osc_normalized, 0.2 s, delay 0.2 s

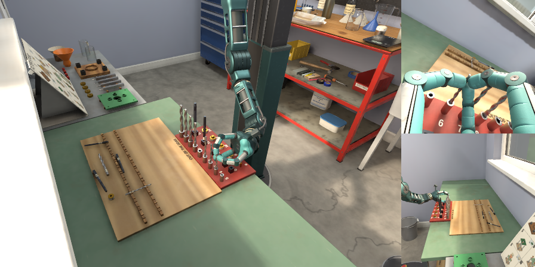R 350 420 93, 99 10 -4, 10 -99 0, 3, tips 0 -13 136, 8 4 136, -7 4 137. Base. Camera 667 969 657, -35 -72 -60, -91 42 1

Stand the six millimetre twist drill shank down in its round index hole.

[0.000, 0.000, 0.000, 0.000, 0.000, 0.000, 0.78, 0.000, -0.007, 0.005, 0.012, 0.009, 0.004, -0.009, 0.008, 0.004, 0.000, 0.000, 0.000]
